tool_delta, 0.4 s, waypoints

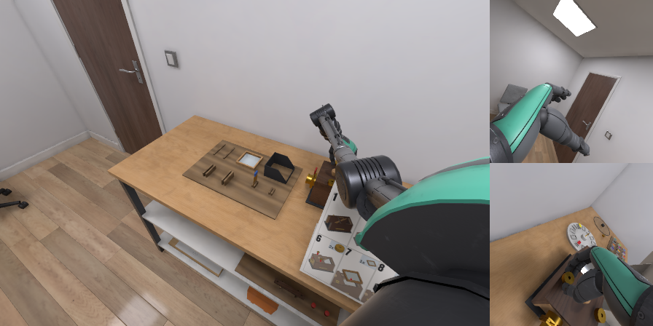R 358 521 594, 0 100 -2, 97 -1 -23, 18, tips 15 30 124, 24 64 125, 6 62 124, -10 42 56, -22 42 51. L -587 -14 16, 27 15 95, 85 44 -31, 96, tips 15 12 123, 21 -106 124, 4 -106 125, -13 -107 122, -28 -104 102. Base. Head -30 41. Camera 668, 0 66 75, 100 0 0

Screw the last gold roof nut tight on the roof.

R500502501500500429505t500498500i500503500m500502500r500500500l501499500 L500500500500500500500 B500500500 E501499
